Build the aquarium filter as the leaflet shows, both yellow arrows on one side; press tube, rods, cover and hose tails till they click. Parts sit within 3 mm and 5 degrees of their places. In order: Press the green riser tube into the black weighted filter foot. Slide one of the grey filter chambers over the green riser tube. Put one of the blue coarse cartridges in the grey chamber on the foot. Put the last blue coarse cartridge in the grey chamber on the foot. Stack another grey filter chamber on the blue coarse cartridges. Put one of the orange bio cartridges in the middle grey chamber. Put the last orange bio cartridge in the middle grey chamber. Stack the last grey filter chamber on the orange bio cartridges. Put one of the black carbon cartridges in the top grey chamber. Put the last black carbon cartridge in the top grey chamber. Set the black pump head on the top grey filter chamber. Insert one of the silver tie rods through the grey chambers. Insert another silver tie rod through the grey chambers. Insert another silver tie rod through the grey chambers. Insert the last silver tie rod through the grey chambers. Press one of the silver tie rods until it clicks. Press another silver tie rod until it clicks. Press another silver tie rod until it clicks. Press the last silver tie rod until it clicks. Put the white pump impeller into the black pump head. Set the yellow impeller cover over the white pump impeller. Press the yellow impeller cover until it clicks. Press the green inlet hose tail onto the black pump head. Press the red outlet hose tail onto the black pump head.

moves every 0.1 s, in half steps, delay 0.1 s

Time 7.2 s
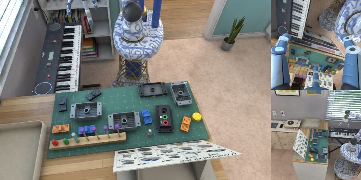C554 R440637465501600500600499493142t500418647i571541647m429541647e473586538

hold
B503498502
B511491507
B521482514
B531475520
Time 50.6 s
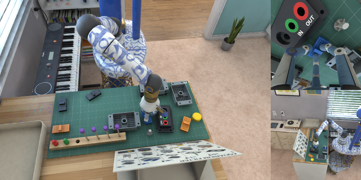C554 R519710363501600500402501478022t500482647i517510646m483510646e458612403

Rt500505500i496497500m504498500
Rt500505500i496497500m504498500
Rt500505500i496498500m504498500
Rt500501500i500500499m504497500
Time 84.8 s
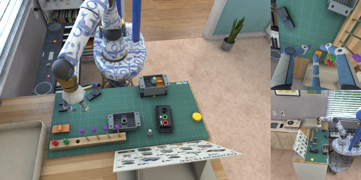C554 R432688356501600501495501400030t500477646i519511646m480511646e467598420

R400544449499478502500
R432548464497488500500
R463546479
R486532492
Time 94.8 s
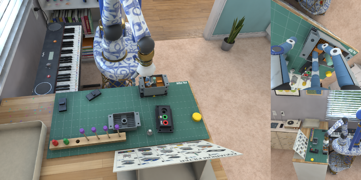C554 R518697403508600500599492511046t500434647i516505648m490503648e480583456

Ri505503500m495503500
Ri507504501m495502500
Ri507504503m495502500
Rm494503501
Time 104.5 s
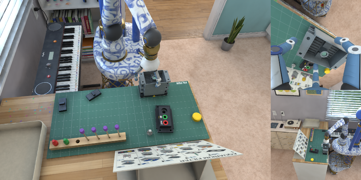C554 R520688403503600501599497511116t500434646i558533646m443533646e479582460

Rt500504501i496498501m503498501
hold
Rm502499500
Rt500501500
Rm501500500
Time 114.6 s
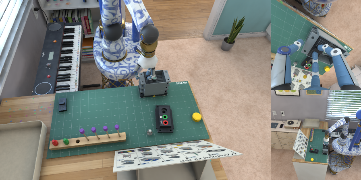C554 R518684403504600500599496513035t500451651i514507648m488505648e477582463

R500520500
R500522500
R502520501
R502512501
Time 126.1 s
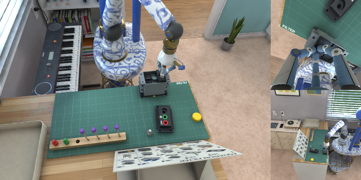C554 R539683406498600500401498488006t500492645i512506645m490506645e486584455

Rt500508496
Rm522495487
hold
Rt500494499i498499501m503498501
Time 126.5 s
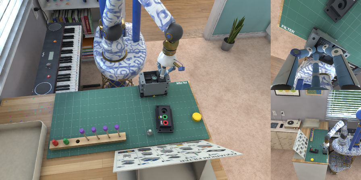C554 R539684406498600500401498488007t500492645i512506645m490506645e486584455

Ri499500501m502499501
Rt500485505
Rt500485505i497499499
Rt500485504m503499498
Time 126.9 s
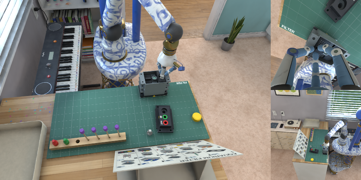C554 R539684406498600500401498488016t500480647i513507647m488505647e486584455

Rt500484503
Rt500484502m503500499
Rt500484502
Rt500484501i498499500m502500500
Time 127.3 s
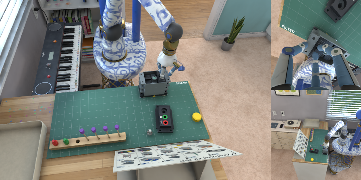C554 R539684406498600500401498488029t500461651i514506647m488505647e486584455

hold
hold
R500510500
R499520502
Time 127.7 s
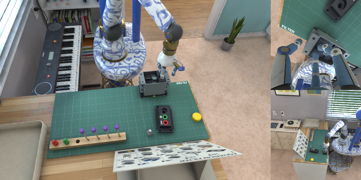C554 R539684406498600500401498488038t500447652i514506648m488505647e486584454

R499522502
R498520499
R498512499
hold
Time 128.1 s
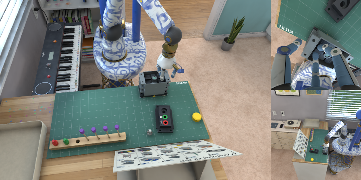C554 R539689406498600500401498488038t500447652i514506648m488505647e487585453

hold
Rt500486498i505503500m495503500
hold
R500500500t500488497
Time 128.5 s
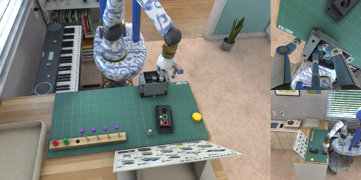C554 R539689406498600500401498488049t500437650i517507648m485507647e487585453

Rt500489497i504503500m495503500
Rt500490497i502503499m496503499
hold
Rt500496499m499502500
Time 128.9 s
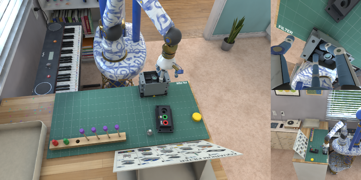C554 R539689406498600500401498488063t500425647i520511647m481510646e487585453

hold
hold
R500472500t500529500i522513500m478513500
R500448497500498500500t500529500
R499446476500486500500
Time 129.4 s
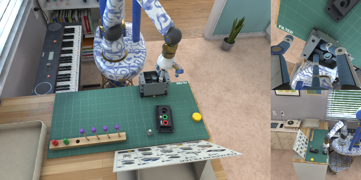C554 R539685405498600500401498488070t500440648i530517648m471517648e486584455

R500458449500470500500
R503482428500448500500
R502504420500428500500
R501518419501418498500
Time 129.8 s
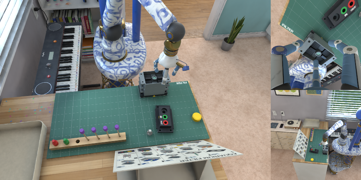C554 R539678394499600499409499459080t500452647i542524647m459524647e488586448

R501524419501414498500
R502528423500414500500
R502536427500416500500
R500548429501418498500
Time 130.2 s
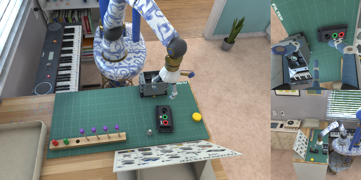C554 R539684376500600500451500413080t500452647i542524647m459524647e492592434

R501556434500424497500
R500558454498450499500
R500552477498474499500
R501534493
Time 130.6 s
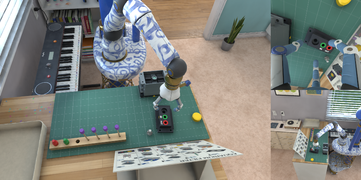C554 R539696365501600501495501400080t500452647i542524647m459524647e493600422

R500520497
R500510500499500502500
hold
R500502500
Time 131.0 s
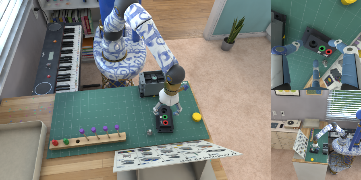C554 R539700364500600500498500400080t500452647i542524647m459524647e494601421

hold
hold
hold
R499516504501502498500
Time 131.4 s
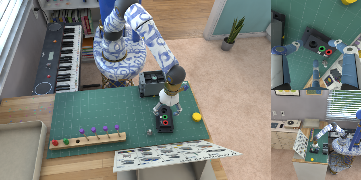C554 R539700364500600500498500400080t500452647i542524647m459524647e494601421

R499534504
R499536502
R499528502
R499522502
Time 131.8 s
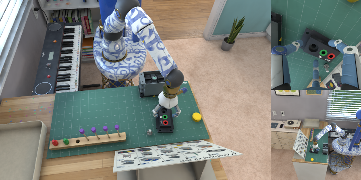C554 R539707365501600501497501400080t500452647i542524647m459524647e495603419

R500516500
R500508500
R500502500
R500500500
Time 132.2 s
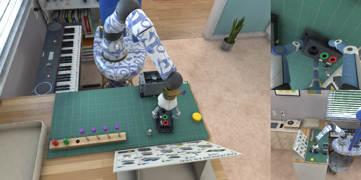C554 R539710365501600501497501400080t500452647i542524647m459524647e495604418

hold
Rt500503500i498499500m502498500
Rt500505500i496498500m504497500
Rt500505500i495498500m504497500
Rt500505500i496498500m505498500
Rt500505500i495497500m505498500
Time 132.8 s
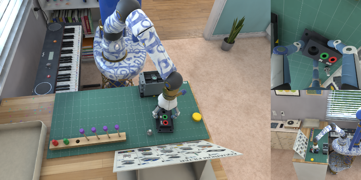C554 R539710365501600501497501400071t500457647i538522647m462522647e495604418

Rt500505500i495497500m505498500
Rt500505500i495497500m505497500
Rt500505500i495497500m505497500
Rt500504499i494497498m506497498
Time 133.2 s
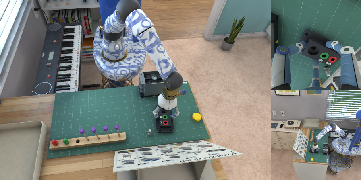C554 R539709365501600501497501400061t500462647i534519647m467519647e495604418

Rt500512496i483491494m516491494
Rt500520493i474485489m526485489
Rt500522492i472484488m528484488
R500494500
R500472500t500520493i472487488m528486488
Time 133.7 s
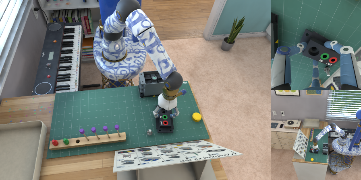C554 R539709365501600501497501400054t500467645i532516646m468516646e495604418

R499446502500494500500t500518494
R494416511500474500500t500514495i471489488m529488488
R489396517500454500500
R487398526500436500500
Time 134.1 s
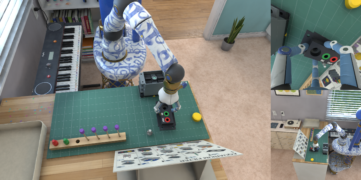C554 R538693366501600501515501401052t500470644i532516646m468516646e491598424

R484412533500422500500i470489488m530489488
R480424545499418502500
R476432553499418502500
R473442560500416500500i470490487m531490487
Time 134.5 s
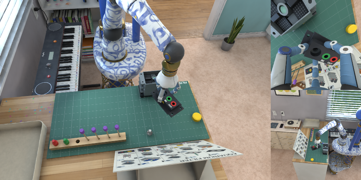C554 R534676375501600500568499427052t500470644i532516646m468516646e484590435

R470450563500416500500
R469454568502416501500
R467460574502418501500t500512496i470491488
R465470579502428501500
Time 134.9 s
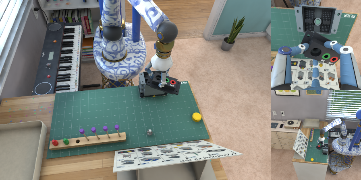C554 R528667390501600500598499480052t500470644i532516646m468517646e478584452

R464480581502442501500
R473502560502464501500
R485522534500484500500t500511497i469492488m531490487
R494526511500494500500
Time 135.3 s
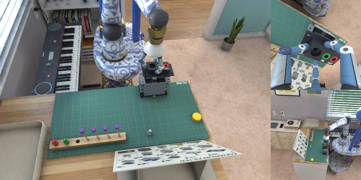C554 R522667403501600499600499510052t500470645i532517646m468517646e477582467

R498518503t500510497i468492487m530491488
R499510502
R500504500
Rm531492488
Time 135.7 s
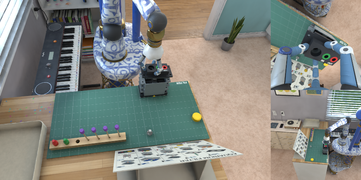C554 R522670403500600500599500510052t500470645i532517646m468517646e477582467

R500498500501500498500t500509497i469492487m531492487
hold
hold
R494506501502500491500t500508497m532493487
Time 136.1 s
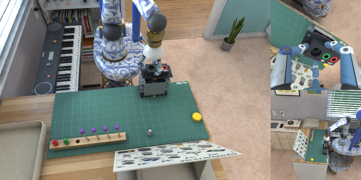C554 R522670403501600500599499510052t500471645i532517646m468517646e477582466

R489514501502498484500i469493487
R489518501501498486500
R494520501t500507498
R500524500i468493487
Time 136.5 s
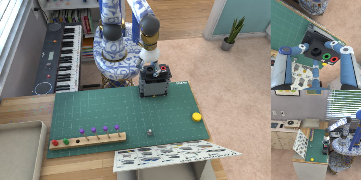C554 R520675403509600501599491511052t500471645i532518646m468518646e477581468

R500528500
R500524500t500506498
R500518500i468494487m532493487
hold
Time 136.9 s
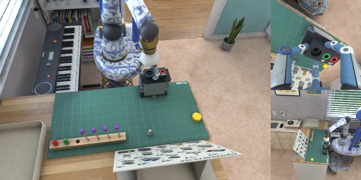C554 R520680403509600501599491511052t500471645i532518646m468518646e477582465

hold
R500500500501500498500t500505499
Ri467494487
hold
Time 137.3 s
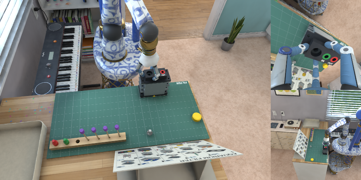C554 R520680403509600502599491511052t500470645i532518646m468518646e477582465

Rt500489501i491500498m508500498
Rt500486500i510506500m490506500
Rt500486500i510506500m490506500
Rt500493500i511506500m489507500
R500502500t500499500i505503500m495503500
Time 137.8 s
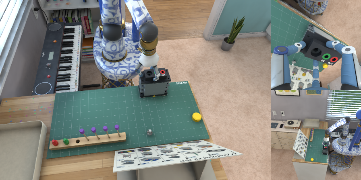C554 R520681403509600502599490511074t500456645i539523646m461523646e477582465

Rt500500501i499500500m501499500
R500500500m503498500
Ri497498500m503498500
hold
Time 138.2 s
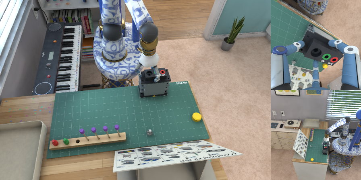C554 R520681403510600502599490511076t500456646i540523646m460523646e477582465

Rt500499500
hold
Rm501500500
hold
R500496500t500502500i498499500m502499500
R500476500t500508500i493496500m507496500
R497454495t500511500i490494500m510494500
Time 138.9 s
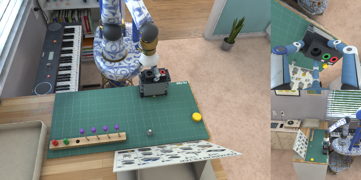C554 R521679403510600502599490511070t500458646i537521646m463522646e477582466

R484442472499504502500t500511500i490494500m510494500
R471442444499510502500t500511500i490494500m510494500
R455456416500520503500t500502500i498500500m501499500
R447472397502528504500t500512496i483491494m516490494
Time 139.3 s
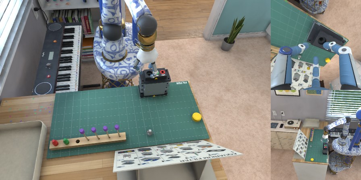C554 R515667392509600500600491503045t500470646i527515646m473515647e476582463

R443486388501534506500t500501500i498499500m502499500
R440496386498536506500t500502501i498499501m502499501
R441502387498536506500t500507498i491495497m509495497
R441506387499536504500t500526488i469482480m531482480
